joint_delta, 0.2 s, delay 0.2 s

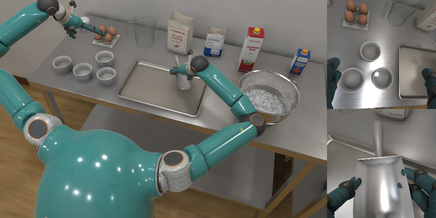R joints 102 69 -54 105 -101 66 -52, 624 -117 971, 51 38 -77, 45 -88 -14, 60, tips 0 -41 145, 12 40 147, -12 33 146. L joints 147 96 -85 103 -74 81 -44, 545 292 1145, 53 -20 -83, 0 -97 24, 126, tips 0 75 145, 12 -74 147, -12 -74 147. Torso joints 371. Camera -303 -300 1866, 60 17 -78, 30 -95 2

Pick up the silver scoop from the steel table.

R460537505587485459498485t500518498i500479496m500486497 L500500500501499500501500
